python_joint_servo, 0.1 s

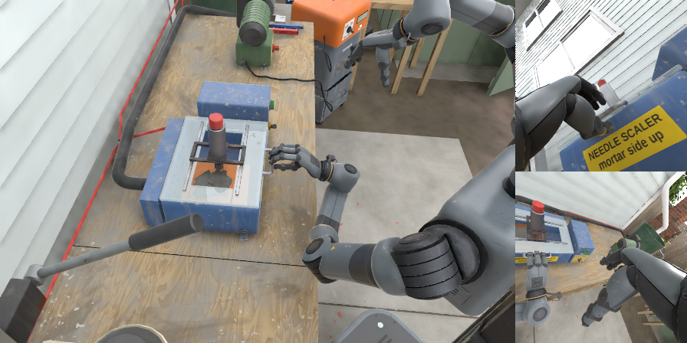R joints 96 76 -56 106 -94 91 -127, 504 -119 1250, 0 0 -100, 100 0 0, 96, tips 17 -13 122, 29 106 123, 6 107 125, -18 107 121. L joints 39 11 -66 66 -62 -108 102, 612 85 962, 66 67 -34, -24 -24 -94, 35, tips 17 -21 123, 26 -72 125, 6 -72 124, -15 -73 121. Torso joints 665. Camera 13 688 1843, 50 -45 -74, -64 -77 2
right.servo_j([1.682, 1.319, -0.973, 1.856, -1.635, 1.591, -2.211])
right.gripper.move(0.096)
right.move_thumb(0.017, -0.013, 0.122)
right.move_index(0.029, 0.106, 0.123)
right.move_middle(0.006, 0.107, 0.125)
right.move_ring(-0.018, 0.107, 0.121)
left.servo_j([0.673, 0.197, -1.156, 1.147, -1.080, -1.887, 1.778])
left.gripper.move(0.035)
left.move_thumb(0.017, -0.021, 0.123)
left.move_index(0.026, -0.072, 0.125)
left.move_middle(0.006, -0.072, 0.124)
left.move_ring(-0.015, -0.073, 0.121)
torso.move(0.665)

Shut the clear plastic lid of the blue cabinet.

right.servo_j([1.682, 1.321, -0.972, 1.857, -1.635, 1.590, -2.212])
left.servo_j([0.672, 0.176, -1.167, 1.206, -1.107, -1.934, 1.713])
left.move_thumb(0.017, -0.020, 0.123)
left.move_index(0.026, -0.073, 0.125)
